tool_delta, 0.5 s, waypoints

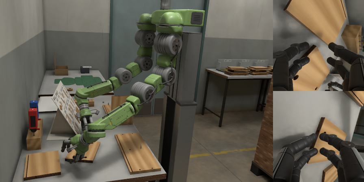R -248 651 1298, 30 74 -60, 34 -67 -66, 3, tips 18 -10 147, 18 10 147, -18 10 147, -18 -9 146. L -300 644 1051, -60 71 37, -60 -70 38, 39, tips 19 28 146, 18 -28 146, -18 -28 146, -18 28 147. Base. Camera 704, 2 28 96, 100 -6 0

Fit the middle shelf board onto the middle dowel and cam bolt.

R499499502500500501501t500500500i500500500m500500500r500500500 L501499503500500500501t500500500i500500501m500501500r500500500 B500500500
